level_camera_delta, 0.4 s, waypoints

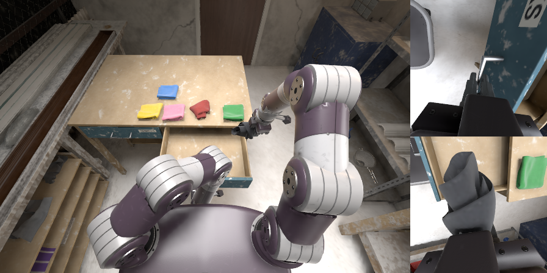R 223 637 470, -2 98 20, -7 -20 98, 17. L -20 916 289, 0 88 47, 1 -47 88, 12. Base. Head 0 55. Camera 1650, 0 82 57, 100 0 0

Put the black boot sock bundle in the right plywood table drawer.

R500501502500500500493 L499502505499499500488 B500500500 E499500
